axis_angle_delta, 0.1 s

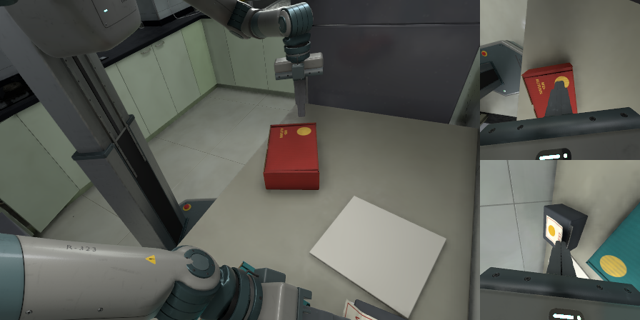R 580 -560 108, 74 6 -67, -65 27 -71, 0. L 561 21 132, 3 -7 -100, 100 -8 3, 0. Base. Camera 524 -706 585, -19 74 -65, 98 10 -18

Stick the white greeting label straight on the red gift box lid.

right position: 0.2 -0.1 0.5
left position: 0.0 0.0 0.0
base: 0.0 0.0 0.0
